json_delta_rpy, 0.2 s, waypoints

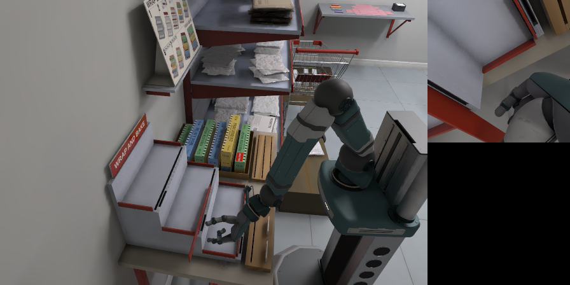R 563 217 1011, 99 15 -4, -10 40 -91, 28, tips 15 17 124, 15 77 125, 6 44 74. Base. Camera 521 791 1845, 4 -78 -62, -100 -4 -1

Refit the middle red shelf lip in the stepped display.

{"arm": {"position": {"x": -0.1, "y": -13.5, "z": 9.0}, "rotation": {"roll": 11.3, "pitch": 8.3, "yaw": -10.2}, "thumb": {"thumb_x": -0.7, "thumb_y": -0.6, "thumb_z": 0.0}, "index": {"index_x": 0.0, "index_y": -0.1, "index_z": 0.0}, "middle": {"middle_x": -0.1, "middle_y": 0.2, "middle_z": -0.1}}, "base": {"forward": 0.1, "left": 0.0, "turn_left": 0.0}}
